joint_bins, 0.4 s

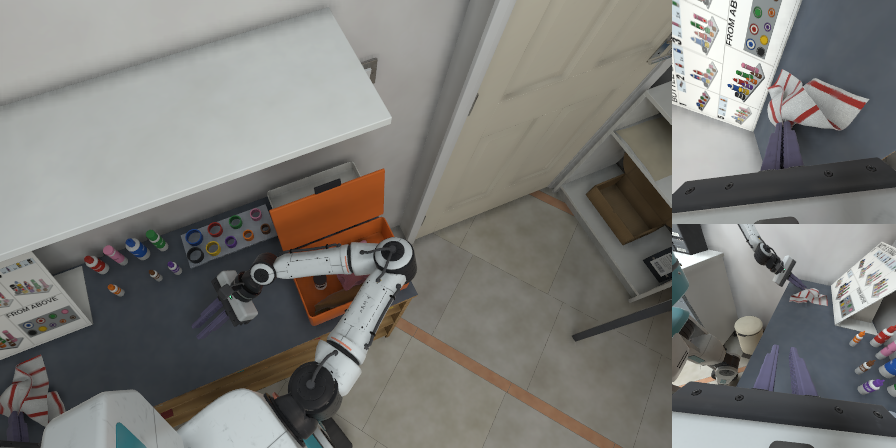R joints 78 76 -97 126 122 -35 -57, 370 -112 157, 12 81 -58, 99 -16 -1, 20. L joints 75 75 -119 114 -15 -44 42, 528 390 42, 84 7 -53, -47 -39 -79, 2. Torso joints 357. Base. Camera -14 -242 1281, 31 -26 -91, -65 -76 -1

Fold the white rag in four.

128 128 128 128 128 128 128 40 149 136 127 139 169 135 85 6 128 128 128 128
